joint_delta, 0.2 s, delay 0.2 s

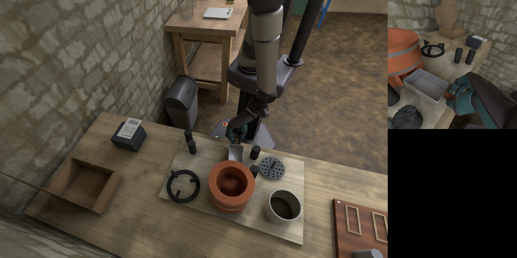R joints -18 37 18 140 68 -51 28, 395 100 867, 36 25 -90, 53 -85 -2, 5, tips 17 38 124, 23 60 124, 2 57 121, -10 40 66, -21 39 60. Torso joints 698. Camera 832 246 1600, -44 -39 -81, -55 83 -10

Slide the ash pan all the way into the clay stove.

R509500492485494513482495t503535481i498483493m503487493r500500500l500500500
